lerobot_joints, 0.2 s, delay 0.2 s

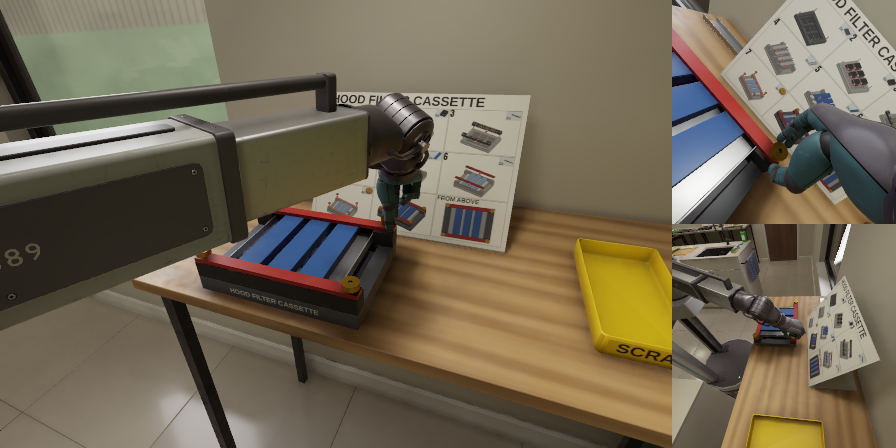R joints 40 86 144 25 -58 -46, 634 -393 85, -1 0 -100, 100 -5 -1, 33, tips 14 24 122, 23 72 123, 6 72 123, -8 30 73, -17 31 64. Torso joints 710. Base. Camera 32 -383 425, 85 13 -50, 12 -99 -6
{"j1.pos": 40.2, "j2.pos": 86.1, "j3.pos": 143.7, "j4.pos": 25.1, "j5.pos": -58.3, "j6.pos": -45.7, "grip.pos": 36, "thumb_x.pos": 14.5, "thumb_y.pos": 23.9, "thumb_z.pos": 122.0, "index_x.pos": 23.4, "index_y.pos": 72.1, "index_z.pos": 122.7, "middle_x.pos": 6.5, "middle_y.pos": 72.2, "middle_z.pos": 123.1, "ring_x.pos": -8.0, "ring_y.pos": 29.7, "ring_z.pos": 72.8, "little_x.pos": -17.1, "little_y.pos": 31.1, "little_z.pos": 64.1, "t1.pos": 709.5, "forward.pos": 0.0, "left.pos": 0.0, "turn_left.pos": 0.0}

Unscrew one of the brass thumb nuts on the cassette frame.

{"j1.pos": 31.8, "j2.pos": 85.8, "j3.pos": 114.3, "j4.pos": -15.4, "j5.pos": -51.3, "j6.pos": 25.9, "grip.pos": 35, "thumb_x.pos": 14.6, "thumb_y.pos": 23.7, "thumb_z.pos": 122.0, "index_x.pos": 23.3, "index_y.pos": 71.6, "index_z.pos": 122.7, "middle_x.pos": 6.5, "middle_y.pos": 71.2, "middle_z.pos": 123.1, "ring_x.pos": -9.2, "ring_y.pos": 31.2, "ring_z.pos": 77.8, "little_x.pos": -17.5, "little_y.pos": 32.5, "little_z.pos": 70.6, "t1.pos": 709.5, "forward.pos": -0.1, "left.pos": -0.1, "turn_left.pos": 0.0}
